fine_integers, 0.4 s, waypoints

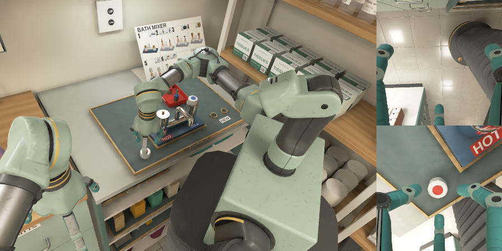R 432 -157 76, -1 -1 -100, -99 11 1, 62, tips 0 -39 146, 34 20 146, -33 19 146. L 380 248 270, 0 0 -100, 0 -100 0, 142, tips 0 82 147, 71 -41 147, -71 -41 147. Base. Camera 115 401 818, 21 -69 -69, -90 -42 14
43157,-15655,7644,20940,-23308,3,6184,0,-3910,14633,3366,1987,14626,-3333,1941,14646,37962,24846,27005,31408,3,-25,14210,0,8201,14657,7110,-4105,14652,-7109,-4105,14653,0,0,0

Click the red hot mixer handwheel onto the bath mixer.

43148,-15253,5944,21038,-23336,28,6209,0,-3924,14632,3431,1990,14618,-3396,1985,14651,37899,24790,27040,31412,4,-5,14210,0,8202,14656,7110,-4105,14652,-7109,-4105,14652,-5,-4,1
